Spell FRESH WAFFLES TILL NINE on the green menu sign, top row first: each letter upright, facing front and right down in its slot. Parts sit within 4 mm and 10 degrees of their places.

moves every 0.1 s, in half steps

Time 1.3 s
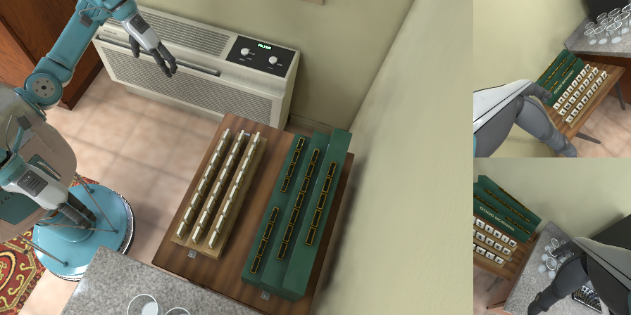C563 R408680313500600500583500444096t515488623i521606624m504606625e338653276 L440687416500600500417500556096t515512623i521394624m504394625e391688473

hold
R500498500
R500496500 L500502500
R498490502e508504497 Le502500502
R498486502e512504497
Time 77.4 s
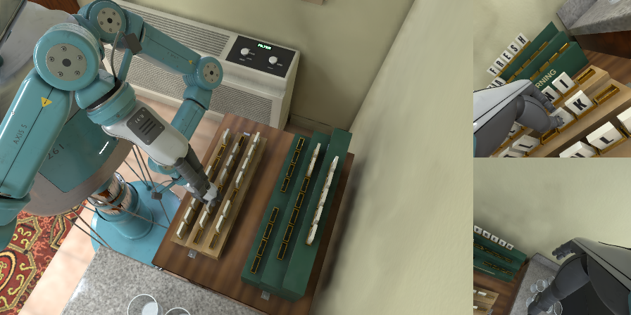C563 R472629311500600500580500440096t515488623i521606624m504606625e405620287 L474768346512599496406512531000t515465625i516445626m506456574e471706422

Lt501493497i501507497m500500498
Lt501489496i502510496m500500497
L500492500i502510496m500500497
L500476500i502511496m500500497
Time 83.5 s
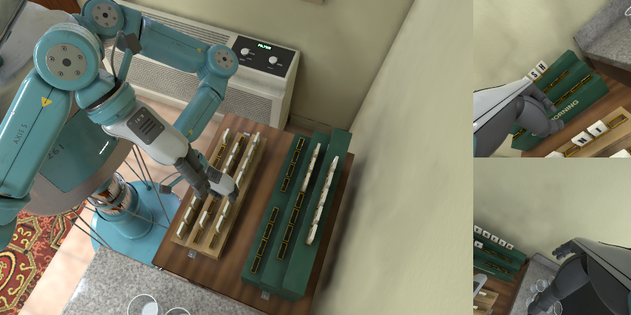C563 R472629311500600500580500440096t515488623i521606624m504606625e405620287 L484735336511599496406512531009t515470624i515437626m507456574e483691415

L401552474e468544444
L405556474
L409564475
L414570476
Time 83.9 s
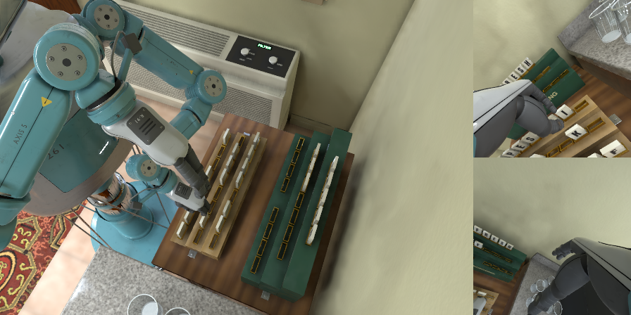C563 R472629311500600500580500440096t515488623i521606624m504606625e405620287 L465747330511599496406512531009t515470624i515437626m507456574e474701404

L422578479500500498500
L433586482e449540469
L452586489e457530480
L471580494e466524491
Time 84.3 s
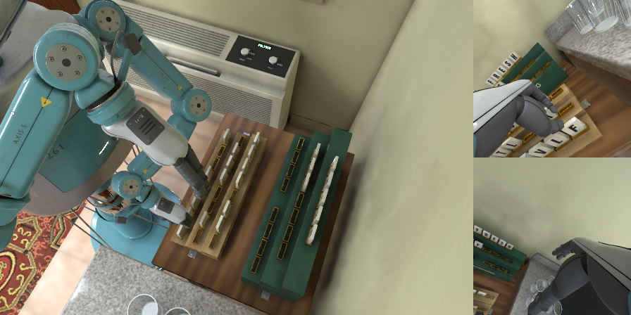C563 R472629311500600500580500440096t515488623i521606624m504606625e405620287 L452765327512599497406513531009t515470624i515437626m507456574e463710397

L486566498
L494550499
L500526500
hold
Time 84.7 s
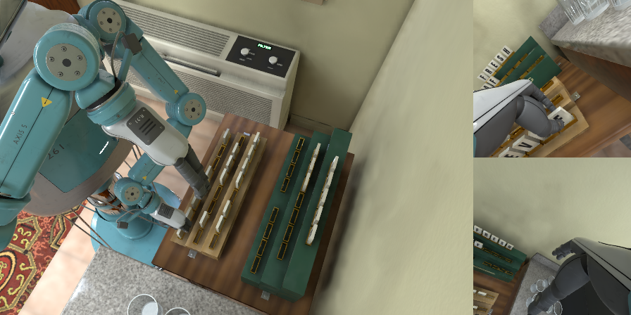C563 R472629311500600500580500440096t515488623i521606624m504606625e405620287 L451773327512599496406513531009t515470624i515437626m507456574e459713397

hold
L500500500
hold
Lt500495500i501507500
hold
Lt500495500i501507500
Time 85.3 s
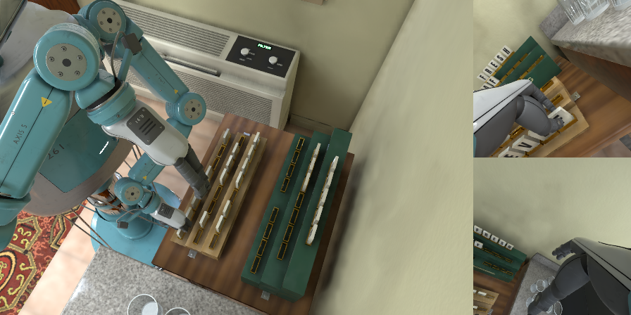C563 R472629311500600500580500440096t515488623i521606624m504606625e405620287 L451773327512599496406512531003t515467624i516441626m507456574e459713397

Lt500496500i501507499
Lt500496500i501506499
Lt500498499i500503499
Lt500494498i501506498m500500499
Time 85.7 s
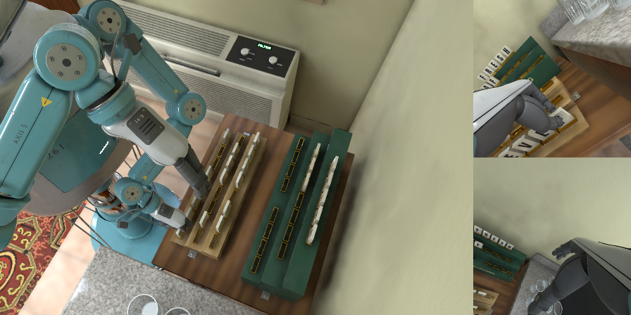C563 R472629311500600500580500440096t515488623i521606624m504606625e405620287 L451773327512599496406512531000t515465625i516445626m507456574e459713397

Lt501490496i502510496m500500497
L500492500t501489496i502511496
L500474500m500500497
L504452499m500500497
